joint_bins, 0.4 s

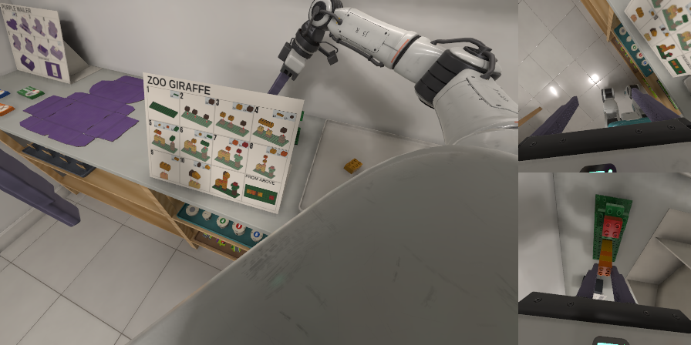R joints 76 65 -67 71 -83 75 145, 586 -437 147, 37 30 -88, -62 79 1, 30. L joints 120 39 -86 114 121 -100 78, 346 139 294, 0 0 -100, 0 -100 0, 128. Torso joints 337. Base. Head -37 52. Camera 130 -45 500, 50 -37 -78, -60 -80 0

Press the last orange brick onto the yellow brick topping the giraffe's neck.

128 130 129 130 129 128 128 84 128 128 128 129 128 128 128 255 128 128 128 128 128 128
